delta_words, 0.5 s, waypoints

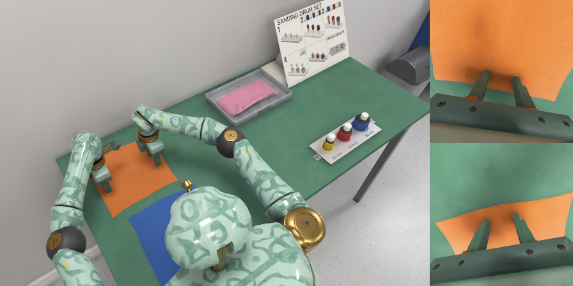R -221 944 731, -1 100 0, 58 0 -81, 45. L -377 945 618, 1 100 1, 58 0 -81, 45. Base. Camera 958, 0 76 65, 100 0 0

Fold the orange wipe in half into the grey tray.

R down 3 away 1 tipaway 0 close 10 L right 1 down 3 away 1 tipaway 0 close 10 B500500500
